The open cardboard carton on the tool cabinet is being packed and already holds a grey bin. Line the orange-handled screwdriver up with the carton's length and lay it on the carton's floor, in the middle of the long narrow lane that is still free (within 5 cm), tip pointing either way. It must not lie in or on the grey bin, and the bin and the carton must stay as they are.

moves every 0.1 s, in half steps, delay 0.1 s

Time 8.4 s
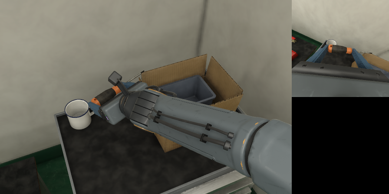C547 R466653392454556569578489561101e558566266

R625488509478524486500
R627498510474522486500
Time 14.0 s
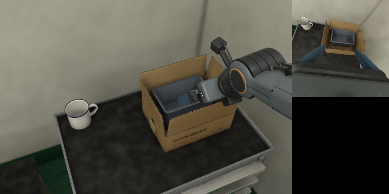C547 R535640380485581557594494534127e581554244

hold
R500500500
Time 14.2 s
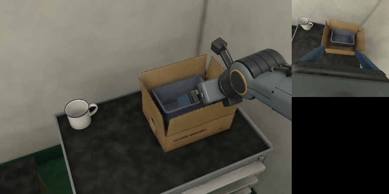C547 R535640380485580558594494534127e581554243

hold
hold
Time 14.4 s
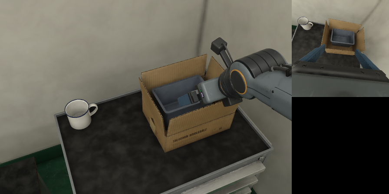C547 R535640380485580557594494534127e581554243

hold
hold
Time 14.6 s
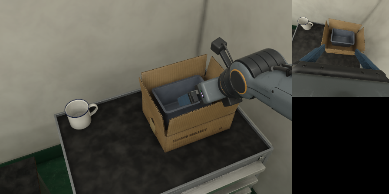C547 R535640380485581557594494534127e581554243

hold
hold
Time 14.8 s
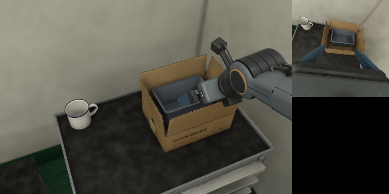C547 R535640380485581557594494534127e581554243

done
